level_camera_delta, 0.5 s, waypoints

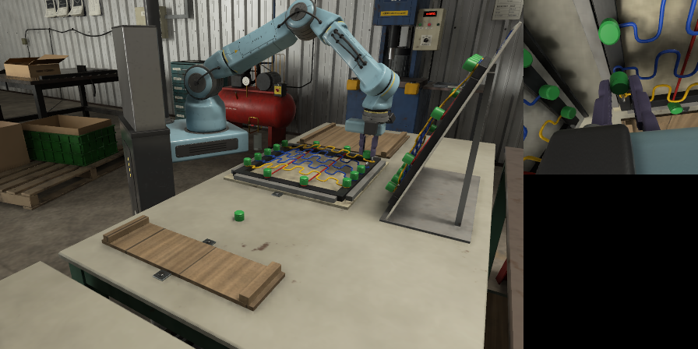R 313 306 983, -1 100 0, -85 0 53, 21. Base. Camera 375, 0 36 93, 100 0 0

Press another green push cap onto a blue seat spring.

R506509507500500500479 B500500500
